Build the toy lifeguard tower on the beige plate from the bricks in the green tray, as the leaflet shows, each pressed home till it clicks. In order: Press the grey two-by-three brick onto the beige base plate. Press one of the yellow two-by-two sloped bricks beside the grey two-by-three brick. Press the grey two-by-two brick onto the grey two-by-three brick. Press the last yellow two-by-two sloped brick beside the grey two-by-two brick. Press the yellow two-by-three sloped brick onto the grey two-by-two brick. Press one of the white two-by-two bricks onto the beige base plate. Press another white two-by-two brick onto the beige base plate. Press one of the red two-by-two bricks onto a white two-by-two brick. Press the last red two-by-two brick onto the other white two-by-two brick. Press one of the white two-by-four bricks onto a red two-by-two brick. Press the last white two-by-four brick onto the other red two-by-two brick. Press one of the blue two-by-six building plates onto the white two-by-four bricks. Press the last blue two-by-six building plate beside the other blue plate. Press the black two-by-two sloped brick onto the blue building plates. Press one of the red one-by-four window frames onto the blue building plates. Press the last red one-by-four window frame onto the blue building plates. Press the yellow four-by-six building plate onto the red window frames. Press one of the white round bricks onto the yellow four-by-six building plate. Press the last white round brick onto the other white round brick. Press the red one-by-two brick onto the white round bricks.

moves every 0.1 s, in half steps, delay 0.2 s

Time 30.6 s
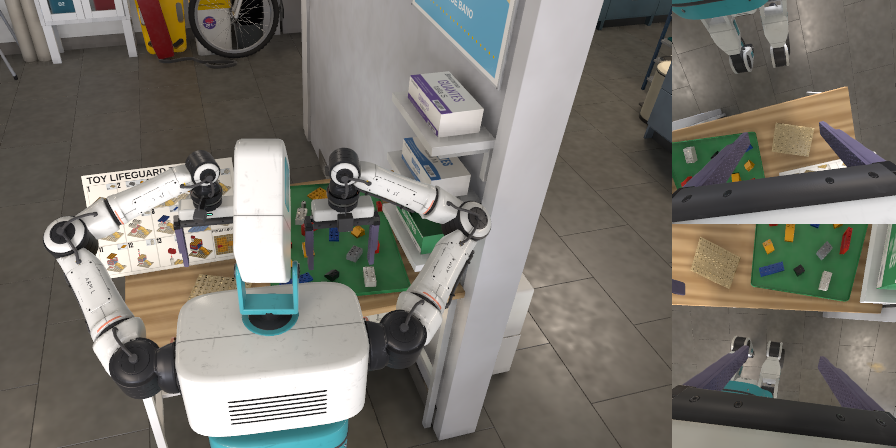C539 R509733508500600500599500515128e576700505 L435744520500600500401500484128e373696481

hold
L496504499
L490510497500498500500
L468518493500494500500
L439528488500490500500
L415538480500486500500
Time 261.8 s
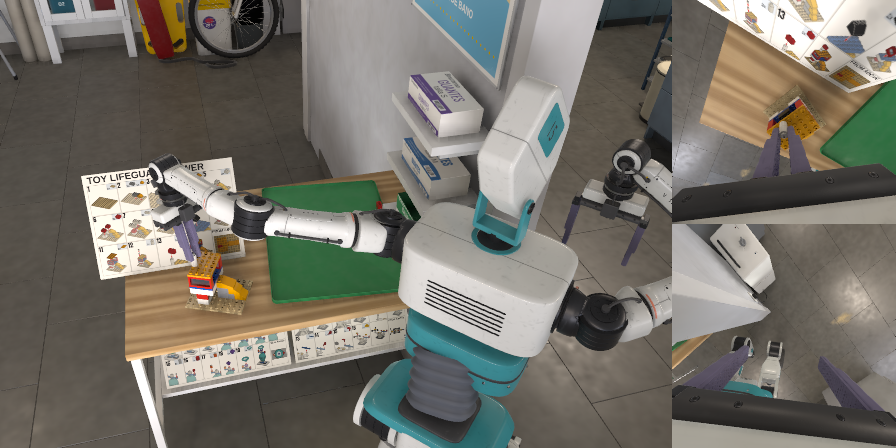C539 R661733521500600500584500446128e709700475 L412770551516598488562500578028e460703512

hold
hold
hold
L500490500
L500478500
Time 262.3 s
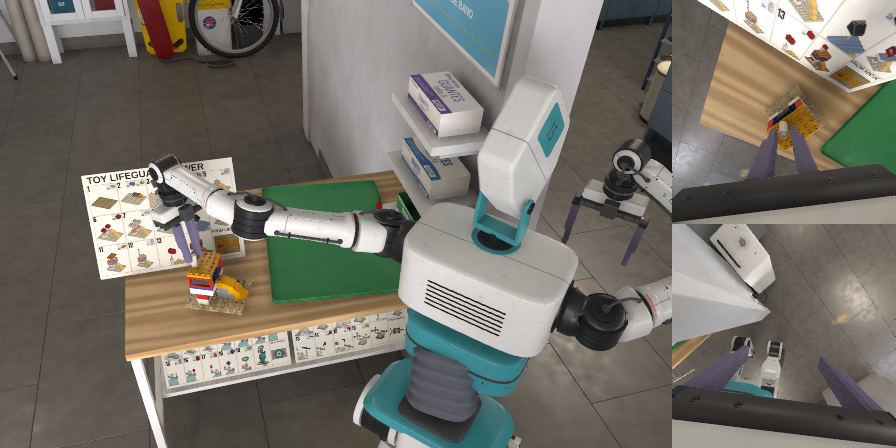C539 R661733521500600500584500446128e709700475 L412770551516598488562500578024e460703512

L502466501
L505462506
L517476527500504500500
L533492549500508500503
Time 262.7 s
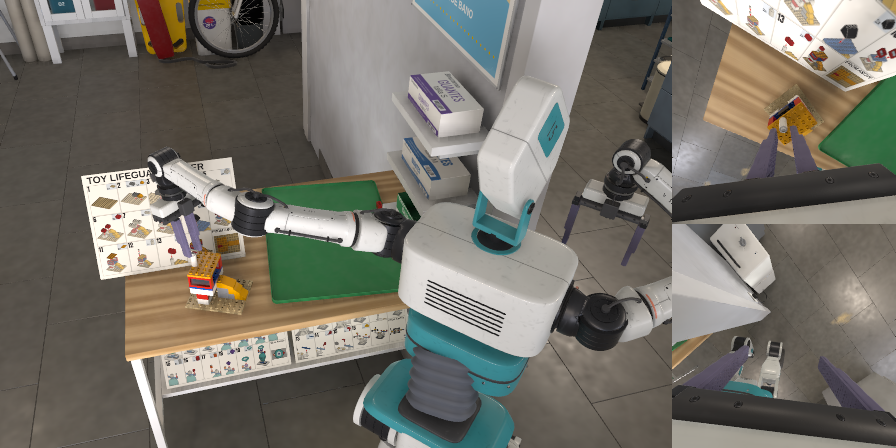C539 R661733521500600500584500446128e709700475 L413763552516598488562500578024e461700513

L550500574500512500500e501502516
L562500591502514501500
L572500598502516501500
L576500596502516501500
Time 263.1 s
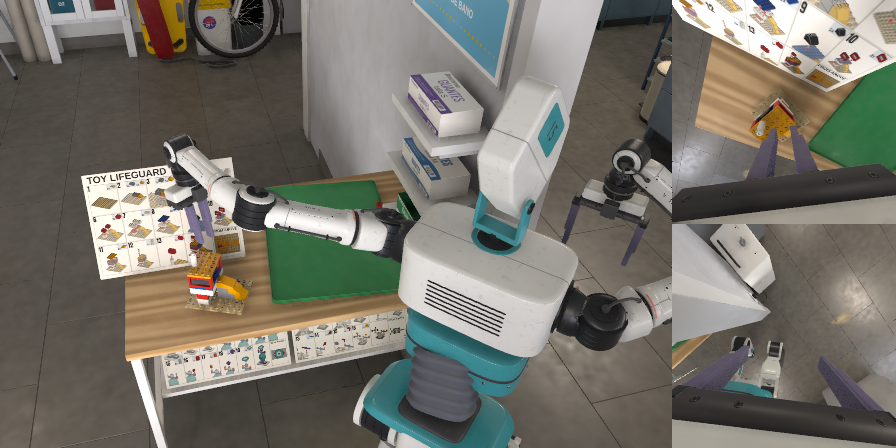C539 R661733521500600500584500446128e709700475 L423762567514598487568500573027e461699517

L579502595502514501500
L580500594503516500500e502510551
L584500592503516500500e503516557
L586500588503516500500
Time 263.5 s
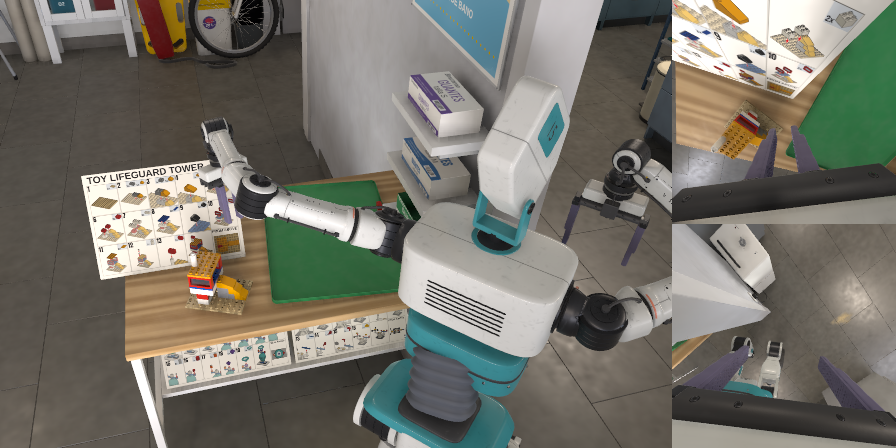C539 R661733521500600500584500446128e709700475 L440762588511598486577501564027e461699528

L589500585503516500500
L591500582503516500500
L594502579502516501500
L596502578502516501500
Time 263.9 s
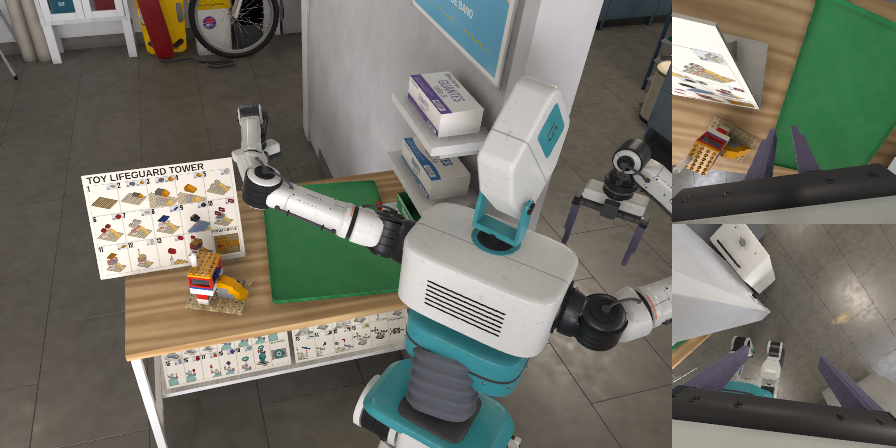C539 R661733521500600500584500446128e709700475 L460762607509599486584500554027e464702542

L598506577503514500500
L601514572501514498500
L602530567503516500500
L603548566503516500500e551570575
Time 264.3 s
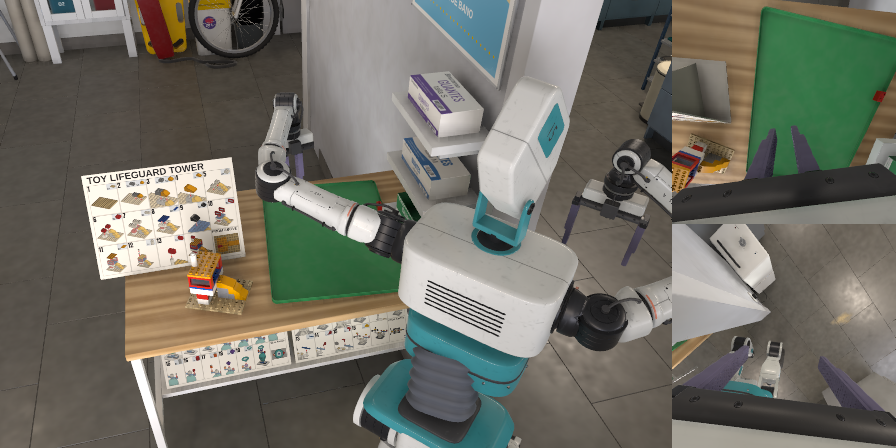C539 R661733521500600500584500446128e709700475 L482764623507599486590500544027e470713560

L607558564502516501500e563560573
L608562562502516501500
L611562559504516501500
L610564553503516500500
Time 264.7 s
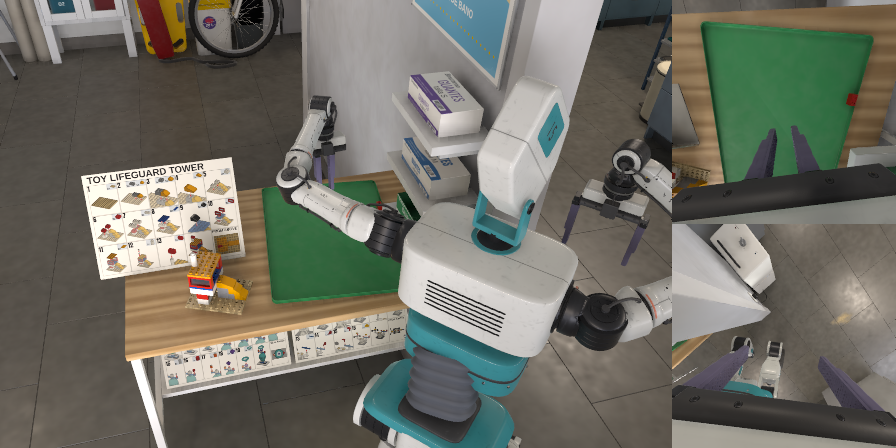C539 R661733521500600500584500446128e709700475 L505776637505599486595500532027e484727576

L612564550503516500500
L612562547504516501500
L602554540504514501500
L585540533503512500500
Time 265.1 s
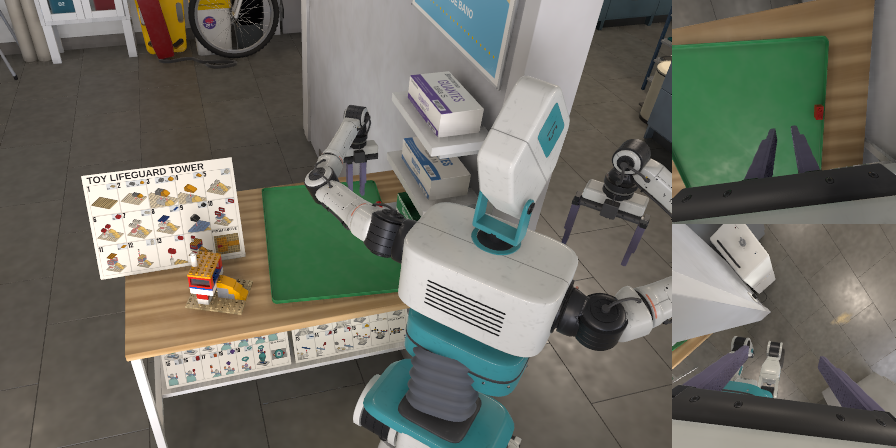C539 R661733521500600500584500446128e709700475 L530789648503599487598500520027e503735588

L556522521503508500500
L529508511
hold
hold
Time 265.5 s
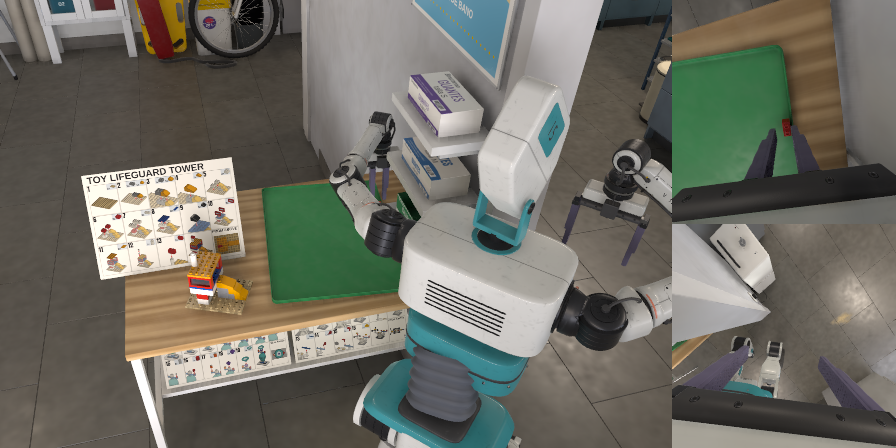C539 R661733521500600500584500446128e709700475 L544795653502599488599500514027e516736592

L499502502
hold
L500500500
hold
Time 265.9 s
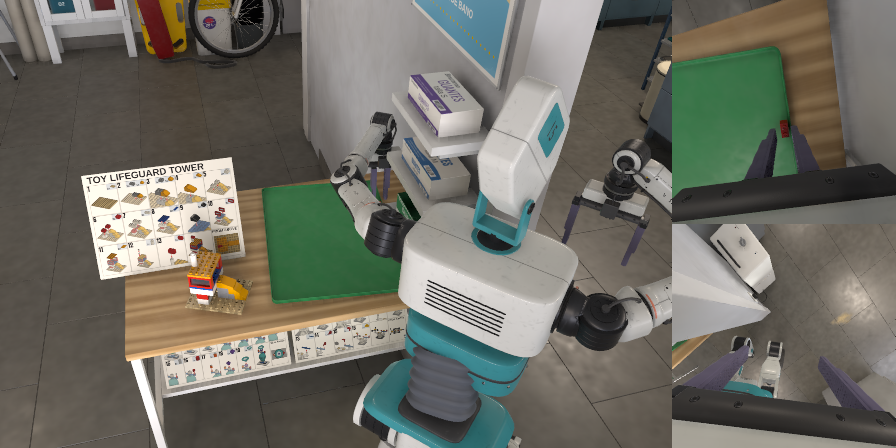C539 R661733521500600500584500446128e709700475 L544795654502599488599500514027e516736592

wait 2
L500516500500502500500
L501532498
L503532500
L502522501
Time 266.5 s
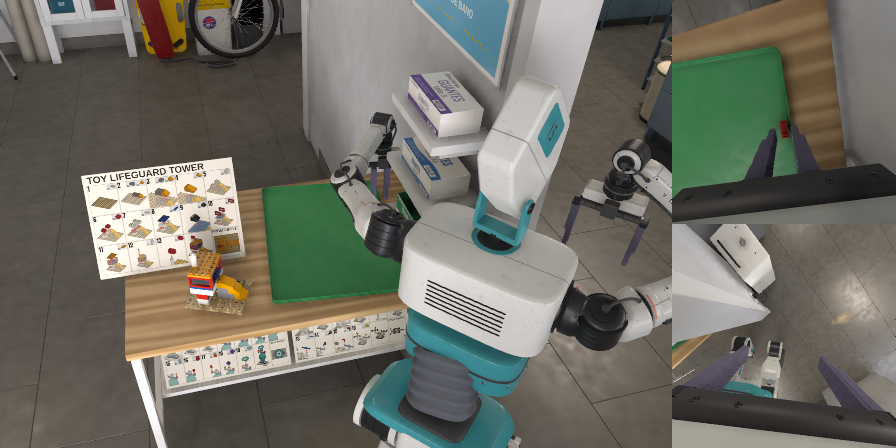C539 R661733521500600500584500446128e709700475 L544798653502599488599500514027e516738591

hold
hold
L500500500500500500473
hold
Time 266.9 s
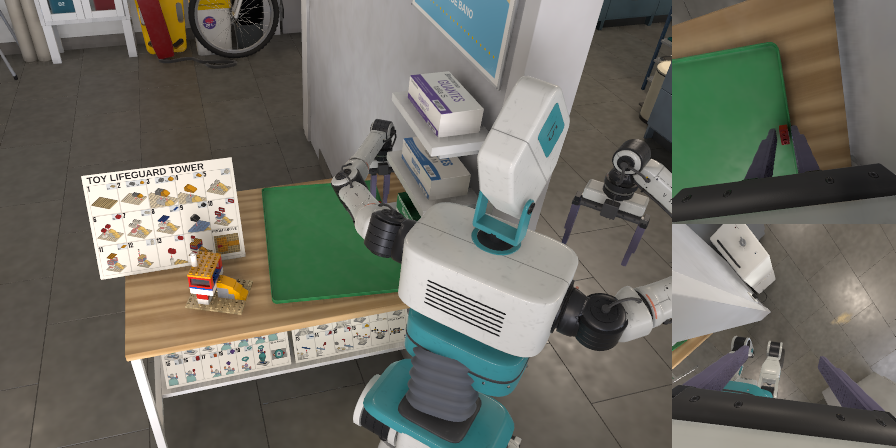C539 R661733521500600500584500446128e709700475 L544802653502599488599500514027e516739591

hold
hold
hold
hold
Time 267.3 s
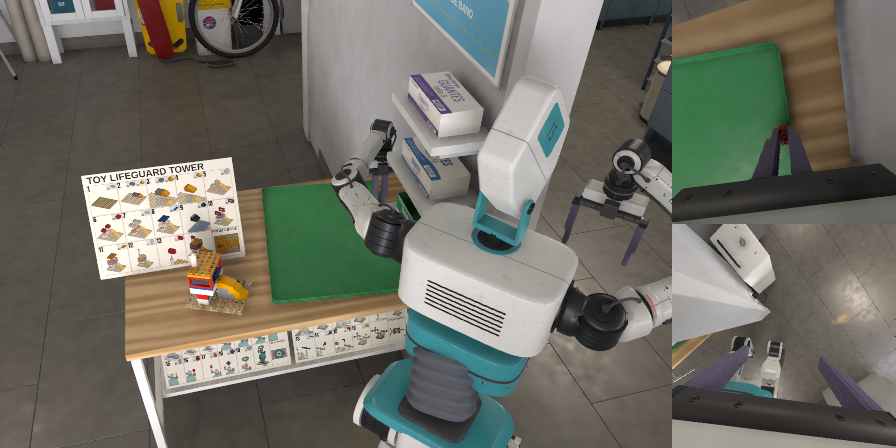C539 R661733521500600500584500446128e709700475 L544802653502599488599500514014e516739591

L500490500
L498478499
L486460492500496500500
L470448483500492500500
L444458469500486500500
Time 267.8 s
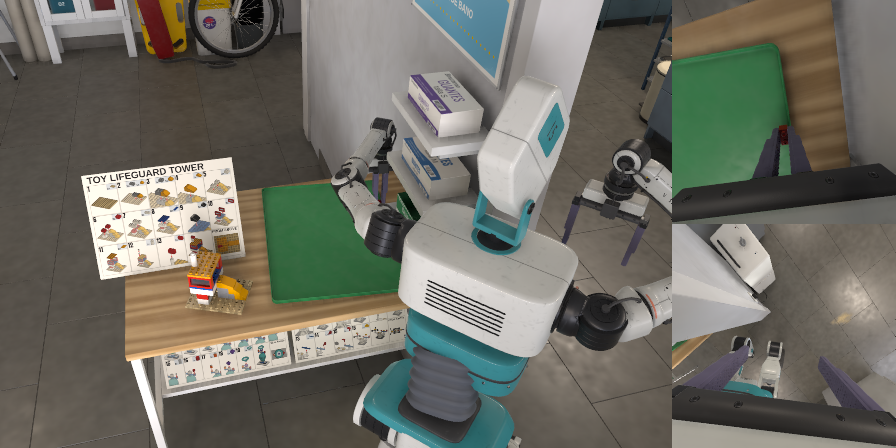C539 R661733521500600500584500446128e709700475 L544798653502599488599500514014e514737591

L420480456498480499500
L405494447498476499500
L399498441498474499500
L397498437497474500500
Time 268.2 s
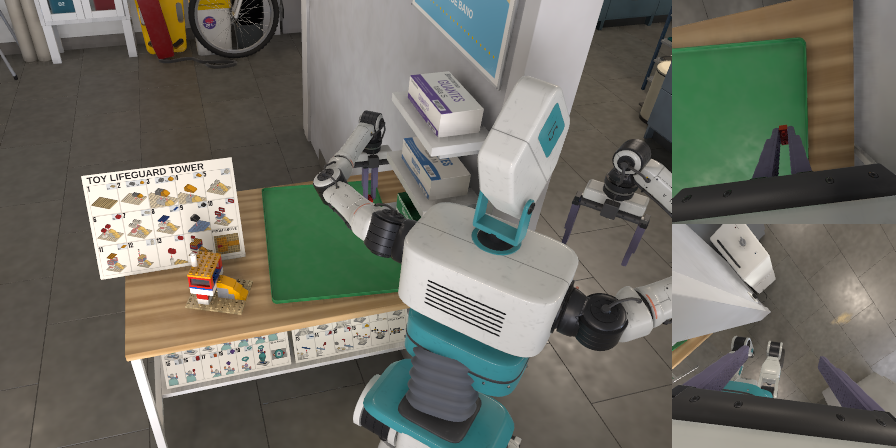C539 R661733521500600500584500446128e709700475 L530791646503599489597500526014e495735583

L397494437497474500500
L399486435498474499500
L401478435498474499500
L403468433498474499500
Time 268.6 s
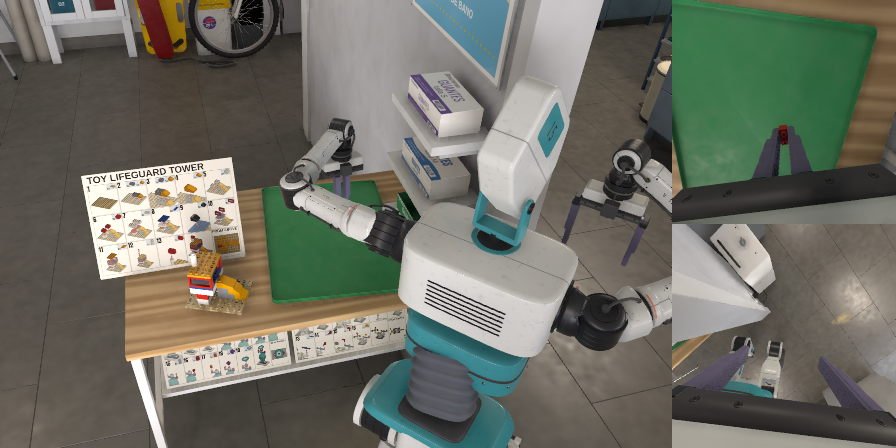C539 R661733521500600500584500446128e709700475 L507790632505599490590500544014e475721567

L404462432498474499500
L403456429498474499500e480414419
L403452429500474500500e485434419
L406448428500474500500
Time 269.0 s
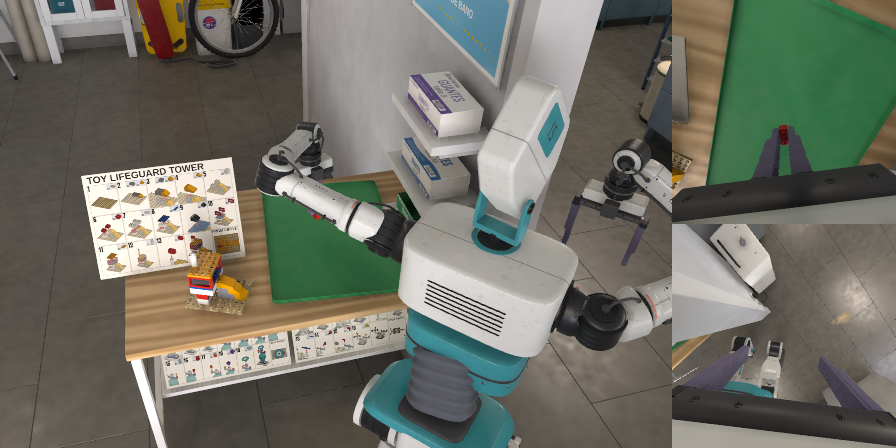C539 R661733521500600500584500446128e709700475 L486783617507599491579500562014e467698549

L407448427497474500500
L409450425497474500500
L409450425497474500500
L410452424499474502500e502482437
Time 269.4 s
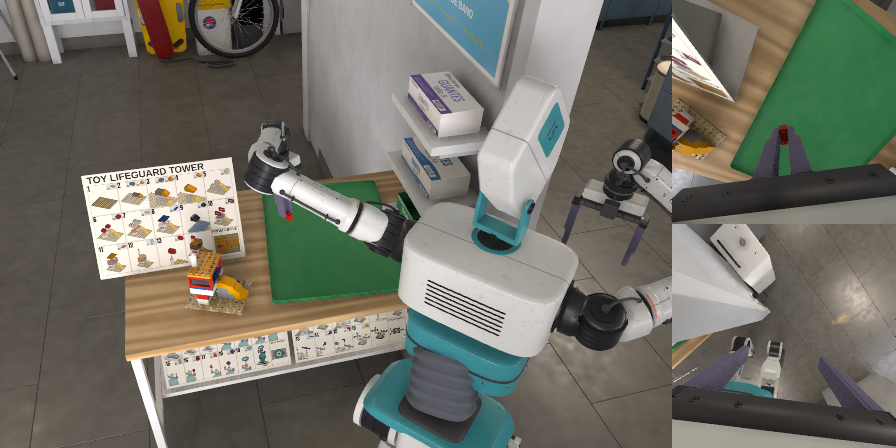C539 R661733521500600500584500446128e709700475 L465771601510599493565499576014e466687531

L410458419499474502500
L412466418497474500500
L412474420497474500500
L415484420500474500500
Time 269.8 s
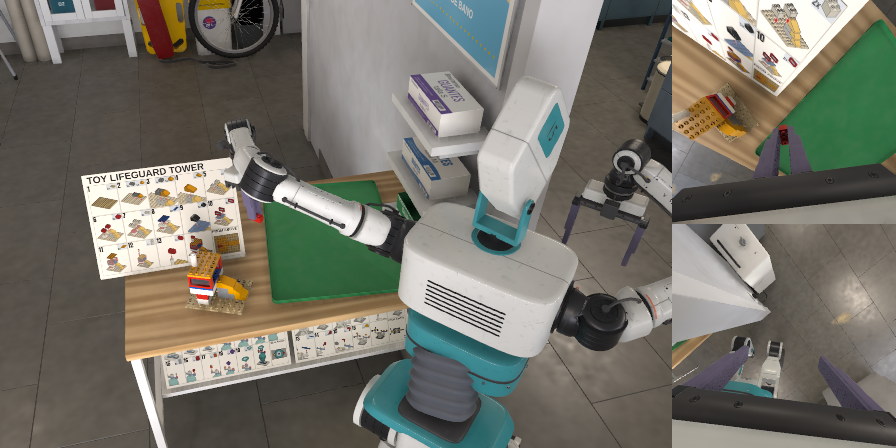C539 R661733521500600500584500446128e709700475 L445762584511599495548499588014e467683518

L417490417499474502500
L417496417499476502500
L422500420499476502500
L434500431499478502500e492520484
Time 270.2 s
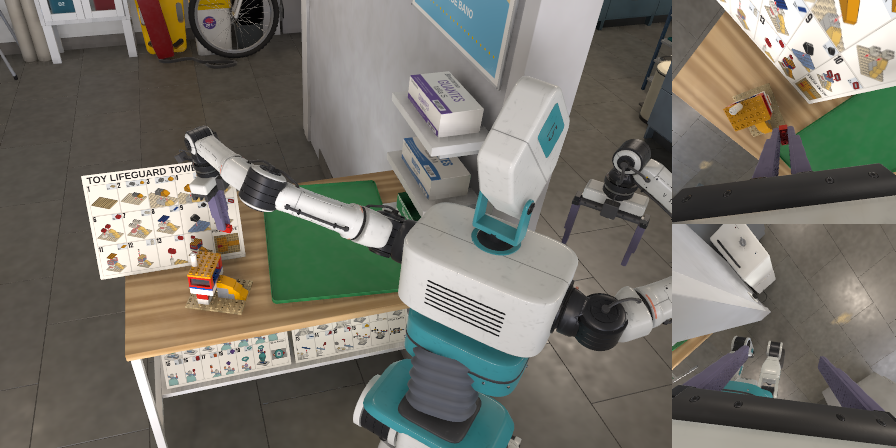C539 R661733521500600500584500446128e709700475 L426758566512599497529500596014e467685511

L450502446499484502500
L471510469499492502500
L487516488
L497516498
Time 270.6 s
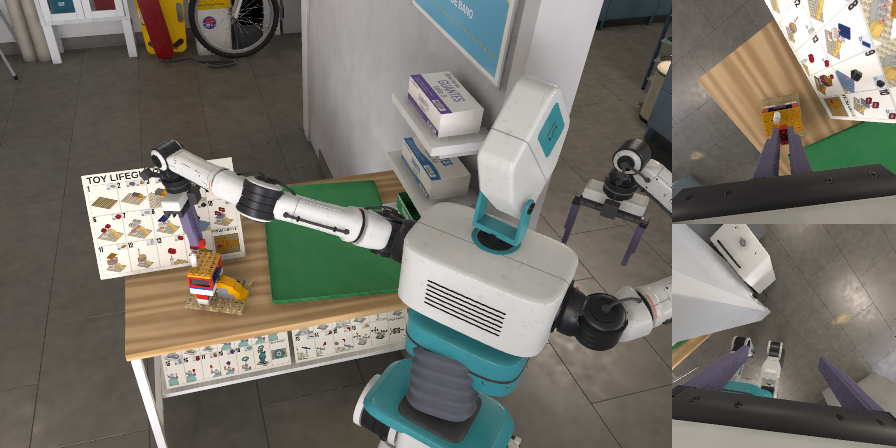C539 R661733521500600500584500446128e709700475 L413759552513599499515499599014e465689508

L500512500500498500500
L500506500
L500502500500500500500
hold
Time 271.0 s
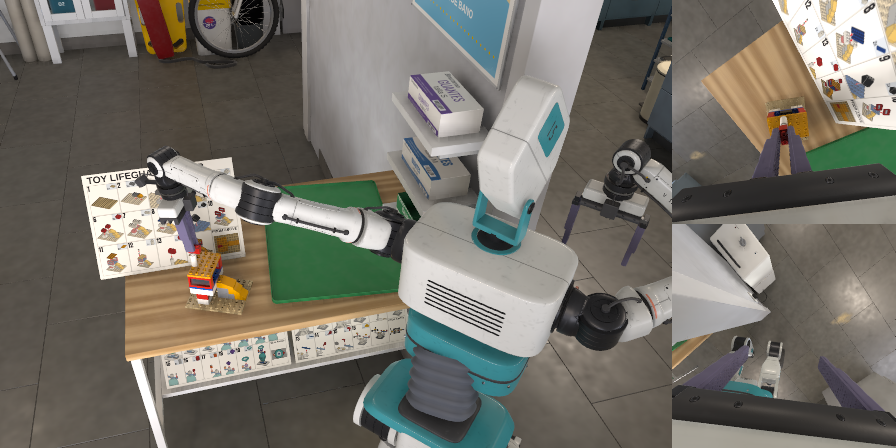C539 R661733521500600500584500446128e709700475 L412762551512599498514500599014e465690508

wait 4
L499502502
L499506502
L499508502
L500506500
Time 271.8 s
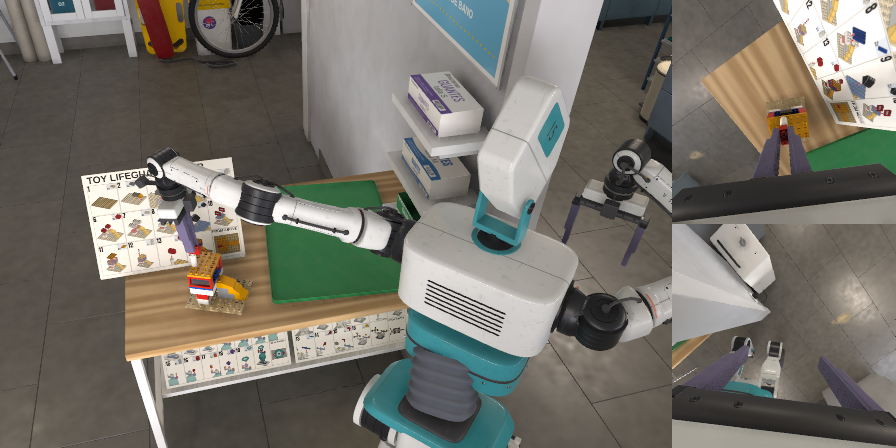C539 R661733521500600500584500446128e709700475 L412762551512599498515500599014e464690508

L500504500
L502502501
hold
L503502500
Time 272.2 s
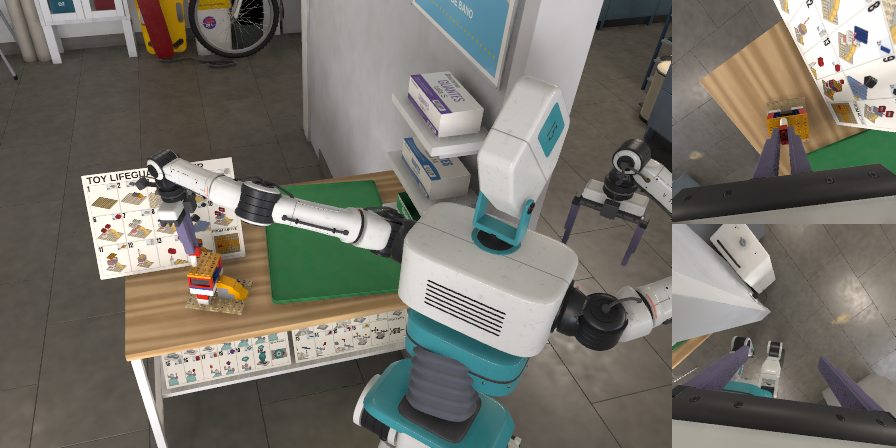C539 R661733521500600500584500446128e709700475 L412763551512599498514500599014e464690508

L500500497
hold
L497500500
hold
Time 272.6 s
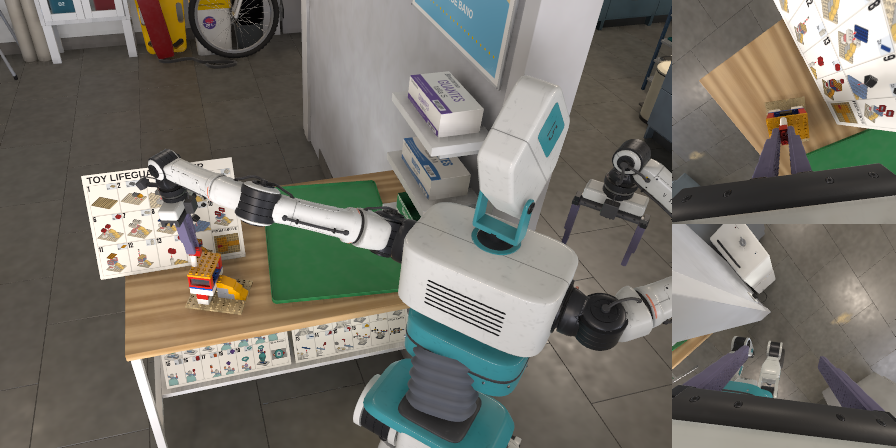C539 R661733521500600500584500446128e709700475 L412763551512599498515500599014e464690508

L499502502
L500502503
L502502501
hold
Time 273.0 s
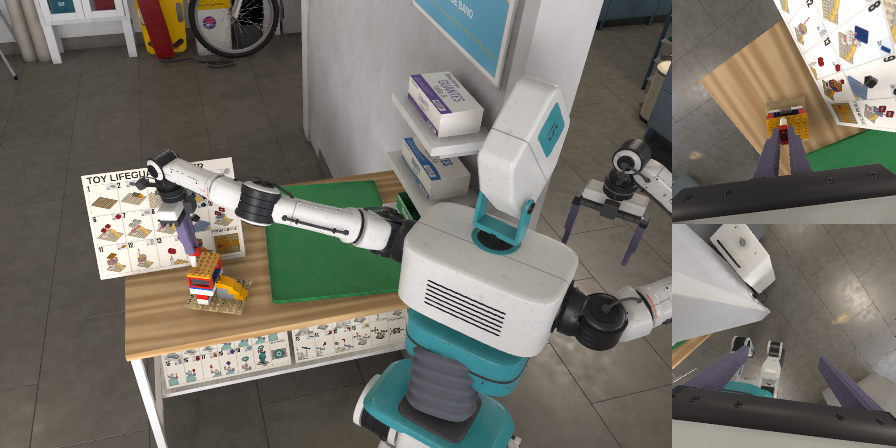C539 R661733521500600500584500446128e709700475 L412763551512599498514500599014e464690508

L500506500
L500510500
L500510500
L500506500
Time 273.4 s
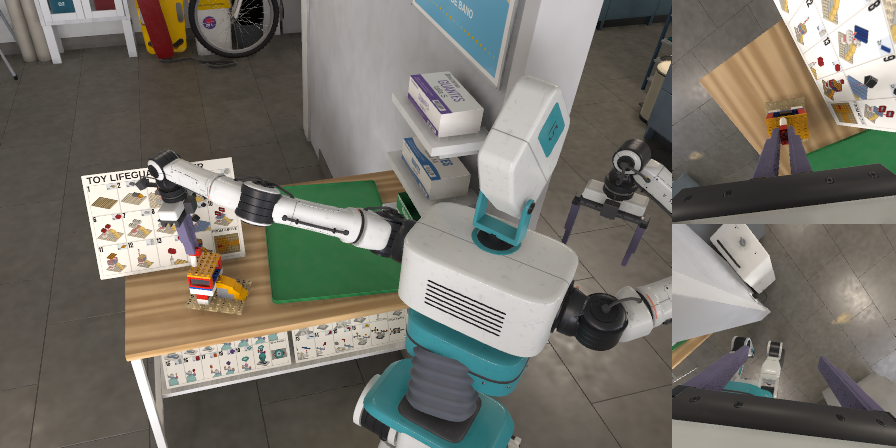C539 R661733521500600500584500446128e709700475 L412764551512599498514500599014e464691508

L500504500
L500502500
hold
hold
L500502500500500500515
L500502500500500500510
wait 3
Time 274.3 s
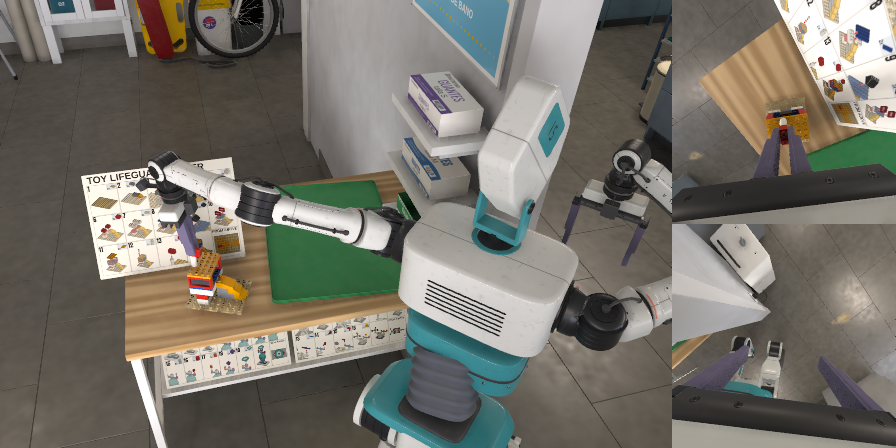C539 R661733521500600500584500446128e709700475 L412764551512599498515500599014e464690508

hold
hold
hold
L500490500
L500480500
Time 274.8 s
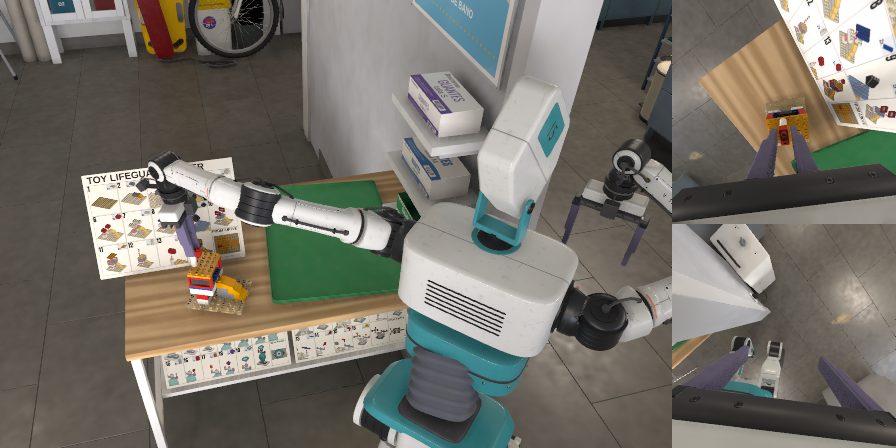C539 R661733521500600500584500446128e709700475 L412764551512599498515500599024e464691508

L505460504
L514442508
L536432519499500504500
L556432531500500507540
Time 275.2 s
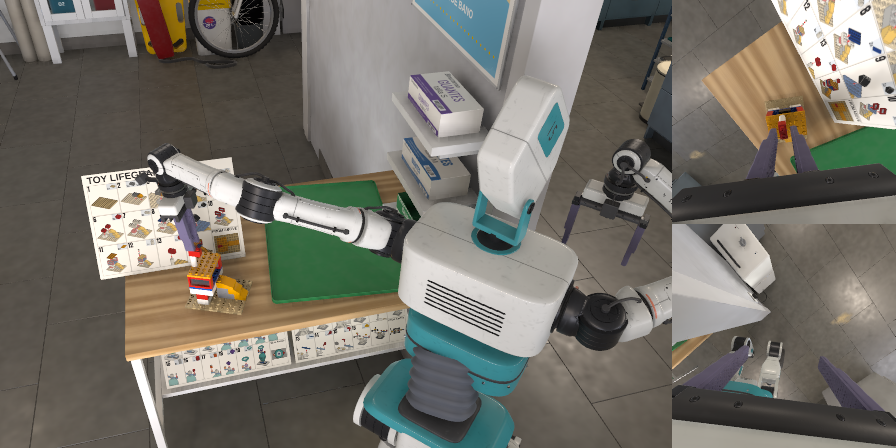C539 R661733521500600500584500446128e709700475 L414756552512599498514500599024e466686508

L571440542501500508540e516484465
L574452545502500507540e493534455
L569466541502500507540e485546467
L567486537501500508540e489534482
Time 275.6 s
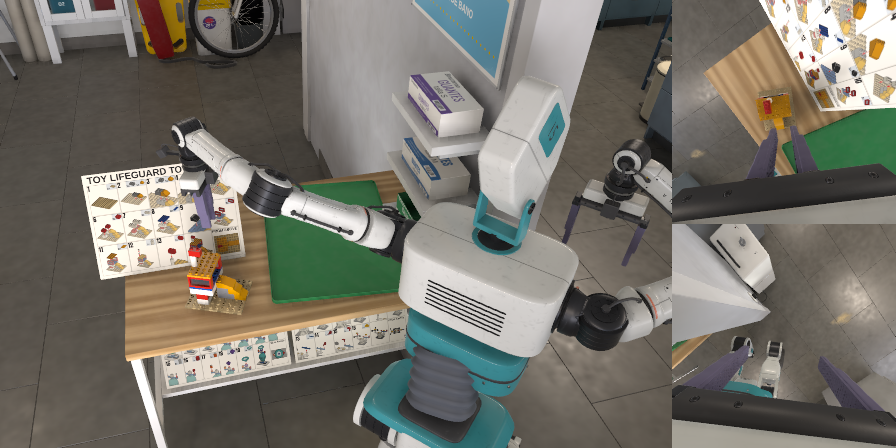C539 R661733521500600500584500446128e709700475 L428743560505600499515500599024e469683501

L558502533501500506540e490524493
L535506520502500501540e494514498
L514506511501500498524e497506500
L505502504
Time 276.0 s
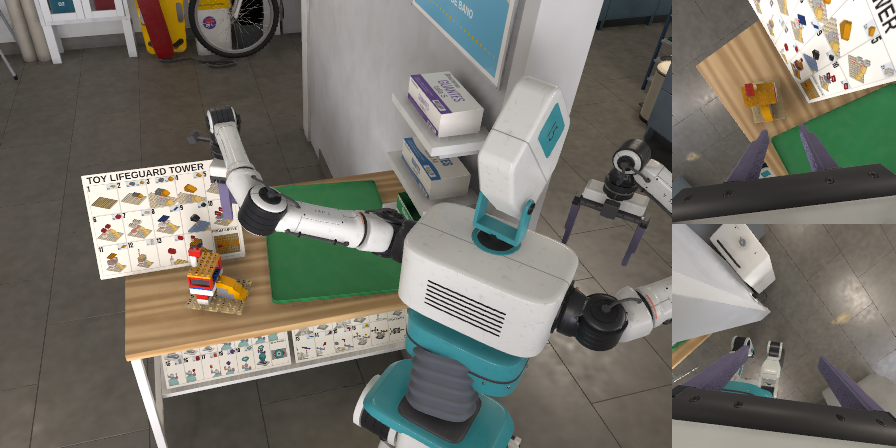C539 R661733521500600500584500446128e709700475 L440741567500600500515500599064e467688499

L502500501500500500500
hold
hold
hold
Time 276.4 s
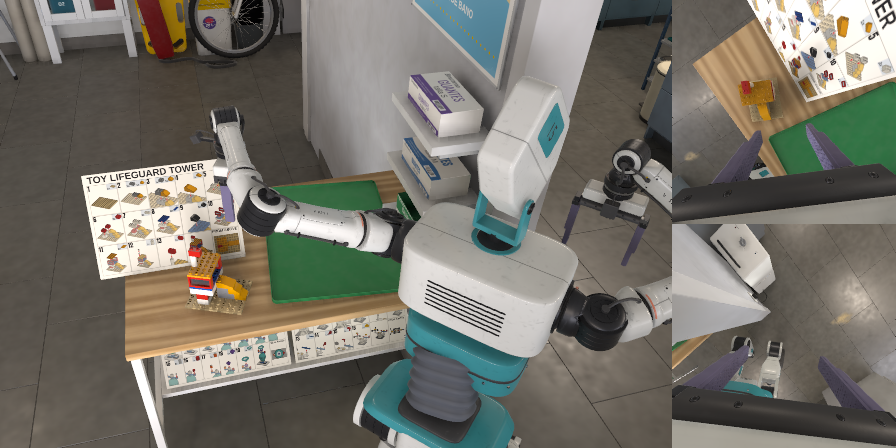C539 R661733521500600500584500446128e709700475 L440742567500600500515500599081e467688499

hold
hold
hold
hold
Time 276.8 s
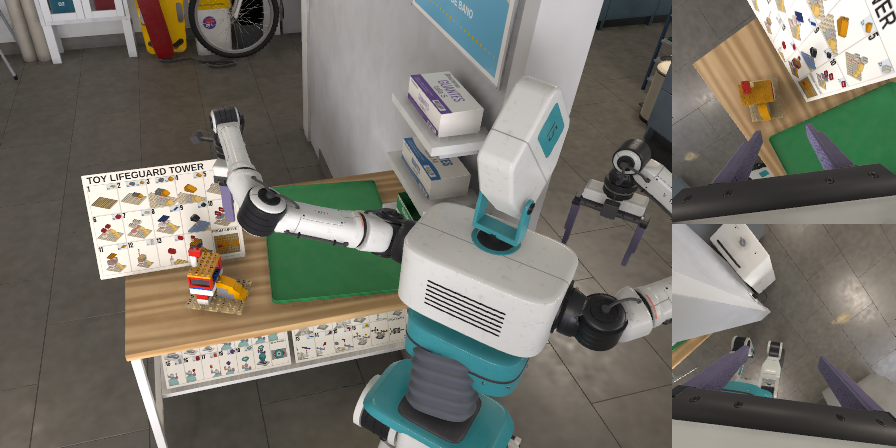C539 R661733521500600500584500446128e709700475 L440742567500600500515500599081e467688499

hold
hold
hold
hold
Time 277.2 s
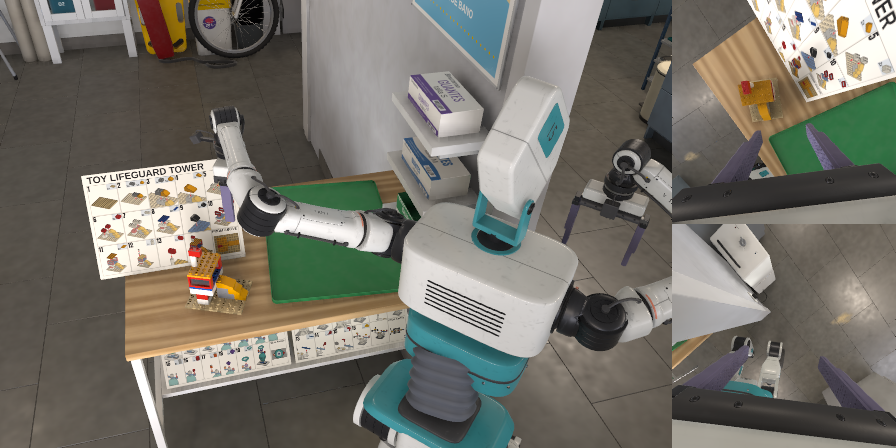C539 R661733521500600500584500446128e709700475 L440742567500600500515500599081e467688499

done
